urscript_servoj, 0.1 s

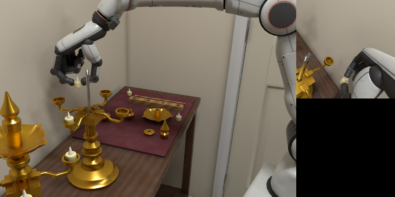R joints -17 16 78 -1 61 -42, 676 260 979, 0 0 -100, 79 61 0, 6, tips 24 45 154, 25 83 157, 9 62 99, -14 58 88, -31 57 80. Torso joints 306. Base. Camera -2 868 1345, 52 -75 -42, -82 -58 2
servoj([-0.2993, 0.2765, 1.3529, -0.0225, 1.0685, -0.7407])
rq_move(243)
set_thumb([0.024, 0.045, 0.154])
set_index([0.025, 0.083, 0.157])
set_middle([0.009, 0.062, 0.099])
set_ring([-0.014, 0.058, 0.088])
set_little([-0.031, 0.057, 0.080])
set_torso([0.306])
set_base([0.000, 0.000, 0.0000])

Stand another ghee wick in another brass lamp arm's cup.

servoj([-0.3934, 0.3044, 1.2714, -0.1498, 1.0918, -0.5436])
rq_move(250)
set_thumb([0.024, 0.047, 0.154])
set_index([0.026, 0.081, 0.156])
set_middle([0.009, 0.061, 0.100])
set_little([-0.030, 0.057, 0.080])
